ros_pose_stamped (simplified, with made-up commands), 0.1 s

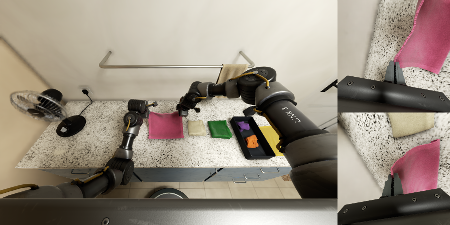R 652 -79 420, 38 17 -91, -92 6 -38, 3. L 646 145 425, 51 -13 -85, -86 -8 -51, 3. Base. Head 0 50. Camera 128 0 1041, 64 0 -77, 0 -100 0
right_pose: {position: {x: 0.6515, y: -0.0785, z: 0.4200}, orientation: {x: -0.682, y: 0.699, z: -0.076, w: 0.201}}
right_gripper: {position: 0.0030}
left_pose: {position: {x: 0.6465, y: 0.1449, z: 0.4255}, orientation: {x: -0.697, y: 0.663, z: -0.239, w: 0.137}}
left_gripper: {position: 0.0027}
base: {forward: 0.0000, left: 0.0000, turn_left: 0.000}
head: {pan: 0.001, tilt: 0.873}

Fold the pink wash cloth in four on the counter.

right_pose: {position: {x: 0.6656, y: -0.0778, z: 0.4067}, orientation: {x: -0.682, y: 0.698, z: -0.078, w: 0.203}}
right_gripper: {position: 0.0021}
left_pose: {position: {x: 0.6609, y: 0.1463, z: 0.4118}, orientation: {x: -0.699, y: 0.662, z: -0.236, w: 0.129}}
left_gripper: {position: 0.0023}
base: {forward: 0.0001, left: 0.0000, turn_left: 0.000}
head: {pan: 0.003, tilt: 0.873}
